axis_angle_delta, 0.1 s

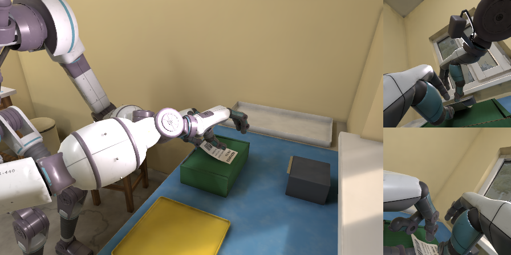R 808 213 137, 39 50 -77, 47 61 64, 58, tips 21 18 153, 30 97 155, 6 97 155. L 733 202 113, 86 2 -50, -49 -23 -84, 7, tips 21 -37 153, 24 -75 155, 9 -54 93. Base. Camera 1018 -507 554, -39 80 -46, 90 44 1

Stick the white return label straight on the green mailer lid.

right position: -0.1 0.6 -1.2; rotation: 0.37 -0.79 -0.49 0.3; gripper: 5.8; thumb: 0.0 0.0 0.0; index: 0.0 0.0 0.0; middle: 0.0 0.0 0.0
left position: 0.0 0.0 0.0; rotation: 0.14 0.02 -0.99 0.2; gripper: 0.7; thumb: 0.0 -0.1 0.1; index: 0.0 0.0 0.0; middle: 0.0 0.0 0.0
